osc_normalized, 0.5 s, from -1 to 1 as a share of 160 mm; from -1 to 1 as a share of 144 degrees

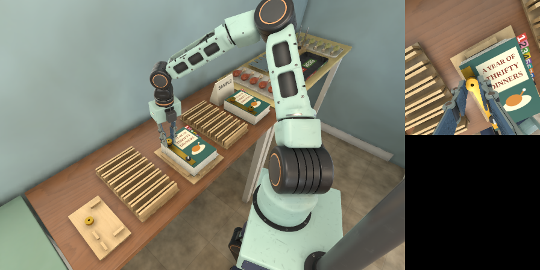R 461 -186 94, 0 0 -100, -56 -83 0, 24. Base. Camera 122 378 744, 24 -68 -69, -93 -36 2

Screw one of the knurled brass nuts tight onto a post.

[0.009, 0.001, -0.002, 0.001, -0.001, -0.412, 0.99, 0.000, 0.000, 0.000]
